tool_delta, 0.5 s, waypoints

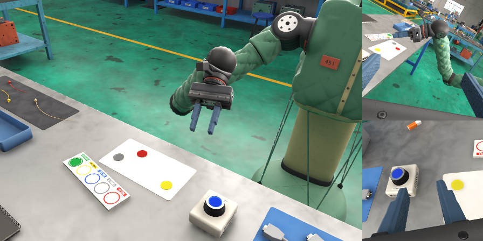R 70 429 617, -26 54 -80, -92 10 37, 38. L 509 305 570, -95 7 32, 30 -21 93, 110. Camera 588, 2 55 83, 100 -4 0

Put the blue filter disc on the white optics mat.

R504416623488485494500 L500500499500500500500
